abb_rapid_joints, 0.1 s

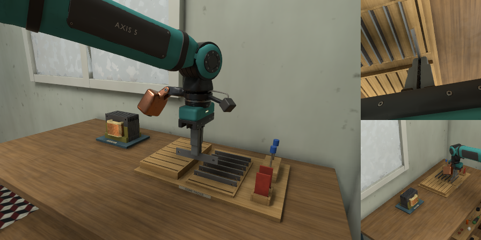R joints 48 8 97 0 75 -114, 508 -496 100, 0 0 -100, -92 40 0, 3. Camera -12 -509 324, 96 10 -27, 11 -99 1
MoveAbsJ [47.9,7.5,97.4,-0.2,74.8,-114.3], vmax, fine, tool0;
g_MoveTo 3.0;

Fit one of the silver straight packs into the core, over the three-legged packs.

MoveAbsJ [42.5,6.8,96.6,0.0,76.3,-109.0], vmax, fine, tool0;
g_MoveTo 0.4;
